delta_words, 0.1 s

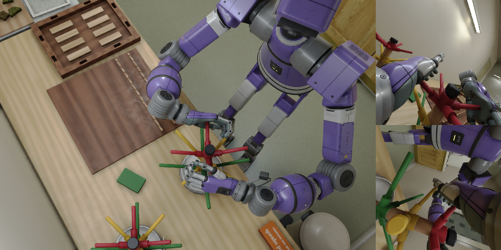R 160 1058 396, 49 37 -79, 85 0 52, 0, tips 64 95 79, 23 80 105, 4 84 111, -13 78 106. L 100 1025 333, -49 24 84, 86 31 41, 0, tips 65 -96 80, 23 -81 105, 5 -84 111, -13 -78 106. Base. Camera 1266, 6 92 40, 100 -6 0

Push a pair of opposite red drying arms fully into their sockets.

R right 1 down 4 near 8 tipaway 1 ccw 1t500501500i500500500m500501501r500500500 L left 3 down 7 away 15 tipaway 1t500500499i500500500m500499501r500500500 B500500500
